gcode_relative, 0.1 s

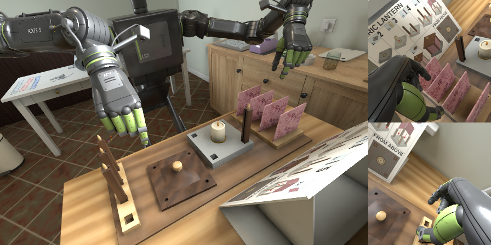R 590 -220 1046, 1 4 -100, 100 0 1, 30, tips 15 16 124, 15 78 126, 7 44 74, -10 40 66, -21 39 60. L 544 261 1035, -11 -21 -97, -86 50 -1, 35, tips 15 -12 125, 15 -81 125, 6 -43 74, -10 -40 66, -21 -39 59. Base. Camera 911 -247 1277, -75 31 -59, 46 88 -12

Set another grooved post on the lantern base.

T1 G91 G1 X-0.7 Y-22.9 Z-1.2 A-0.5 B0.2 C0.0 S30.1
T2 G91 G1 X0.0 Y0.0 Z0.0 A0.0 B0.0 C0.0 S35.7
